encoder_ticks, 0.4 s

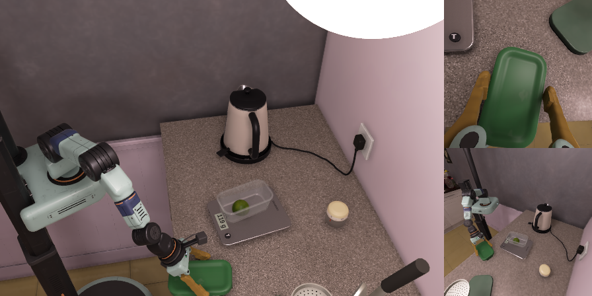R joints 78 62 82 70 25 -105, 237 -417 28, 47 -33 -82, -57 -82 0, 97. Torso joints 830. Camera -62 -942 1080, 41 59 -70, 82 -57 0
2937,2754,2977,2840,2328,851,97,830

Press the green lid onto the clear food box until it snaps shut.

2937,2743,2983,2828,2330,864,83,831
